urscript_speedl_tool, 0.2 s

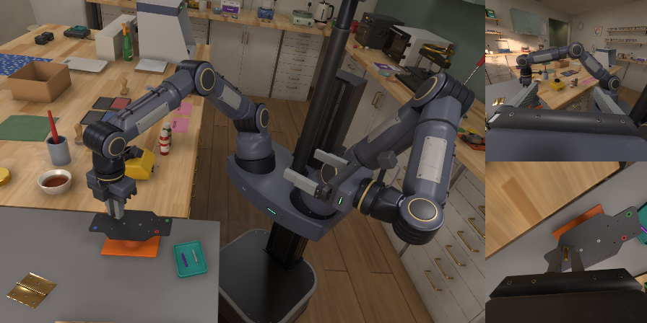R -245 618 565, 0 100 0, 92 0 -40, 15. L 185 361 512, -74 7 67, 67 3 74, 110. Camera 702, 8 59 81, 99 -14 0

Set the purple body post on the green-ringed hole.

speedl(in_tool([-0.002, -0.002, -0.032, 0.00, 0.00, 0.00]), a=5) # right
rq_move(206) # right
speedl(in_tool([0.000, 0.000, 0.000, 0.00, 0.00, 0.00]), a=5) # left
rq_move(0) # left
